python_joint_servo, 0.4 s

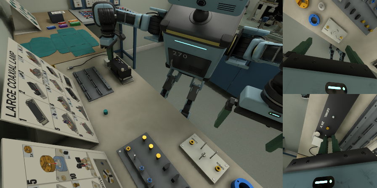R joints 138 78 -89 126 -78 101 121, 391 -366 941, 0 0 -100, 95 30 -1, 13. L joints 145 32 -94 64 104 -105 32, 618 273 1048, 0 0 -100, 0 -100 0, 110. Torso joints 324. Base. Camera 912 133 1349, -63 -34 -70, -52 85 6
right.servo_j([2.414, 1.364, -1.558, 2.196, -1.357, 1.770, 2.121])
right.gripper.move(0.013)
left.servo_j([2.532, 0.567, -1.647, 1.111, 1.807, -1.840, 0.565])
left.gripper.move(0.110)
torso.move(0.324)
base.move(0.000, 0.000, 0.000)

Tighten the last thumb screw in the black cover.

right.servo_j([2.381, 1.361, -1.524, 2.195, -1.358, 1.776, 2.758])
right.gripper.move(0.028)
